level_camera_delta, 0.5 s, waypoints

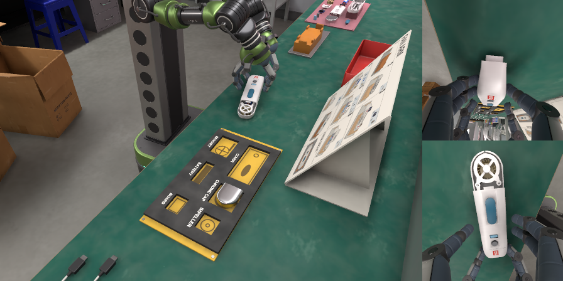R 130 549 890, 3 100 9, -96 0 30, 65, tips 0 -42 146, 12 41 147, -12 41 147. L 154 565 964, -18 82 -54, 95 0 -32, 40, tips 0 28 143, 12 -28 146, -12 -31 146. Base. Camera 603, 0 66 75, 100 0 0

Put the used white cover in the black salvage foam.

R500512500500499500501t500500500i500500500m500500500 L500500500500500500485t500457476i500537484m500540484 B500500500
